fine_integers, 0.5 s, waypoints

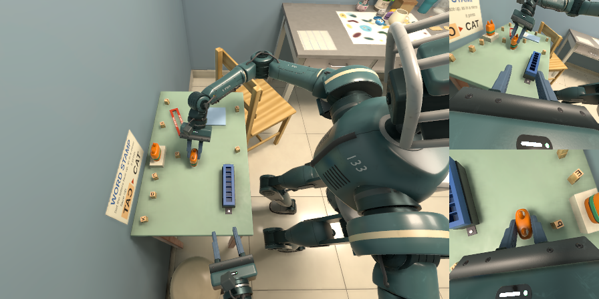R 544 -92 50, 10 55 -83, 99 -5 9, 28. L 414 201 128, 24 -93 -28, -97 -25 1, 49. Base. Camera 429 281 744, 0 -50 -86, -100 -4 3
54427,-9157,4963,-19461,-19013,-6820,2771,41443,20096,12779,16313,-12487,12144,4854,0,0,0

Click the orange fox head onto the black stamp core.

54420,-9100,4488,-19117,-18168,-6467,19,41457,20093,12765,16314,-12484,12139,4854,2,0,0
